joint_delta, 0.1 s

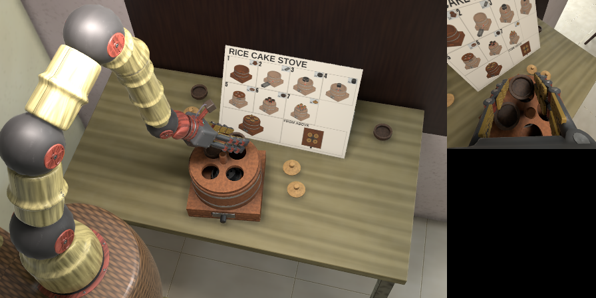R joints 0 21 38 113 -142 36 -17, 583 -100 999, 56 -36 -74, -42 -90 12, 57. Torso joints 389. Base. Camera -135 -641 2368, 41 34 -85, 53 -84 -8

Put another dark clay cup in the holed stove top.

R516498515503468510517494 B500500500
